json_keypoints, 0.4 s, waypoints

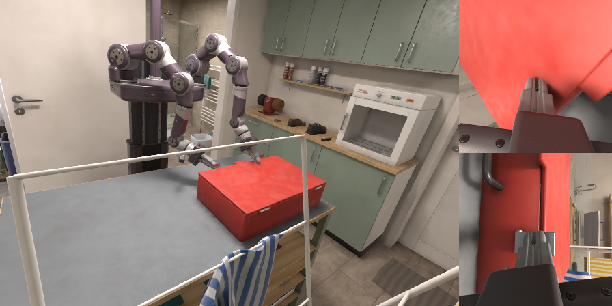R 423 101 974, 79 51 -34, 29 19 94, 3. L 487 325 991, 65 20 -74, -70 -22 -68, 3. Base. Camera 1220 -514 1462, -69 61 -38, 61 78 13
{"right": {"points": [328.3, 40.0, 1015.4, 419.6, 98.8, 963.1, 426.3, 103.2, 985.0]}, "left": {"points": [409.2, 301.5, 1079.2, 478.8, 322.9, 983.2, 494.7, 327.9, 998.4]}, "base": [0.0, 0.0, 0.000]}

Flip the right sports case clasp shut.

{"right": {"points": [327.9, 43.3, 1014.6, 419.5, 101.6, 961.6, 427.2, 106.3, 987.1]}, "left": {"points": [411.6, 302.2, 1081.5, 477.5, 323.0, 982.5, 497.0, 329.0, 1000.5]}, "base": [0.1, 0.1, 0.000]}
